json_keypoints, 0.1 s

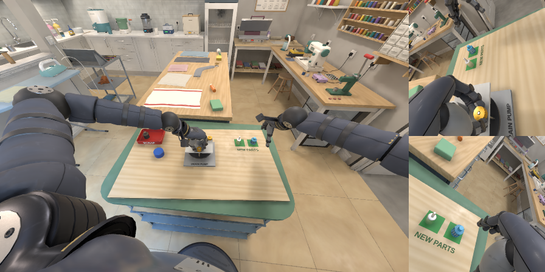R 671 -72 168, 0 0 -100, 97 24 0, 96, tips 15 -12 123, 21 106 124, 4 106 125, -13 107 122, -28 104 102. L 500 211 133, 0 0 -100, -75 66 0, 15, tips 16 -31 124, 24 -62 125, 6 -61 125, -10 -43 56, -22 -42 51. Base. Head 22 46. Camera 125 30 645, 65 26 -72, 38 -93 0
{"right": {"points": [670.8, -71.7, 287.6, 614.7, -86.5, 167.5, 727.2, -58.1, 167.6], "thumb": [14.9, -12.1, 123.1], "index": [21.1, 105.7, 124.2], "middle": [4.0, 106.3, 125.3], "ring": [-12.5, 106.7, 121.6], "little": [-28.2, 104.4, 102.2]}, "left": {"points": [500.0, 211.9, 252.7, 487.1, 223.1, 132.6, 513.5, 199.9, 132.8], "thumb": [15.5, -31.5, 123.7], "index": [24.2, -61.9, 125.0], "middle": [5.8, -61.3, 124.9], "ring": [-10.1, -43.2, 55.7], "little": [-22.0, -42.0, 50.8]}, "base": [0.0, 0.0, 0.000], "head": [0.385, 0.799]}

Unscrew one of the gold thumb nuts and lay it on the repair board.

{"right": {"points": [670.8, -71.6, 287.5, 614.8, -86.4, 167.4, 727.3, -58.0, 167.5]}, "left": {"points": [500.0, 209.9, 253.5, 487.3, 224.1, 133.6, 512.5, 196.7, 133.4], "thumb": [15.5, -30.8, 123.7], "index": [24.2, -63.9, 125.0], "middle": [5.8, -63.3, 124.9], "ring": [-10.6, -43.7, 55.2], "little": [-21.6, -41.9, 50.8]}}
